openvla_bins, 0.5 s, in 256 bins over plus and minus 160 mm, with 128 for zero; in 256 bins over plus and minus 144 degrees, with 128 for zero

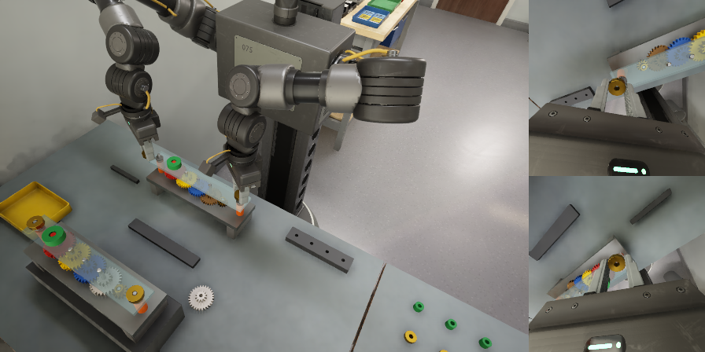R -310 -64 883, -6 68 73, -55 -63 54, 28. L -57 41 799, -7 68 73, -41 -68 60, 28. Base. Camera 774, 7 -68 -73

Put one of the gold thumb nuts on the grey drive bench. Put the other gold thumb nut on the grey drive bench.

91 176 136 126 145 146 0 131 209 109 127 139 140 0 128 128 128
